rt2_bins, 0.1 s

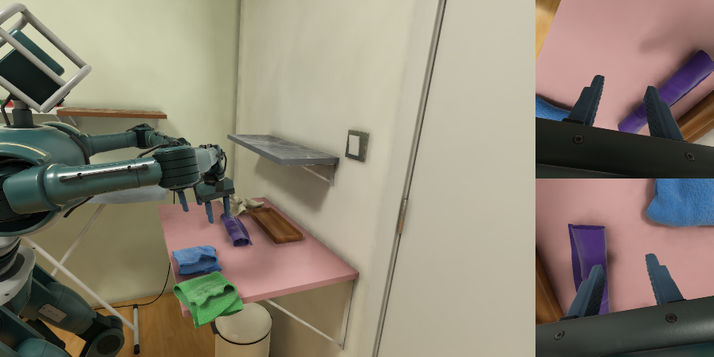R 519 -21 106, 15 2 -99, -98 -16 -15, 48. L 455 100 109, 23 0 -97, 90 38 21, 47. Base. Camera 261 -924 490, 41 88 -26, 91 -41 7

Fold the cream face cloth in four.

0 129 129 128 131 126 116 152 135 135 129 131 128 117 146 128 128 128
